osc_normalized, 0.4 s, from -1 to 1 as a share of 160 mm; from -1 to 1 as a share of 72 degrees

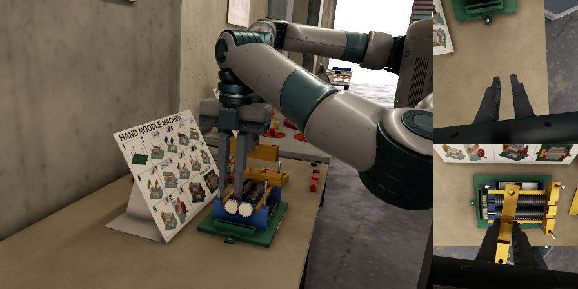R 537 63 230, -1 0 -100, -39 -92 1, 22. L 573 329 218, 0 0 -100, -97 26 0, 19. Base. Camera 539 984 483, 10 -96 -27, -99 -11 5

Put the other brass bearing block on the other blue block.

[0.058, 0.150, -0.191, -0.005, -0.002, 0.078, 1.00, 0.000, -0.001, 0.000, 0.000, 0.000, 0.000, 0.70, 0.000, 0.000, 0.000]
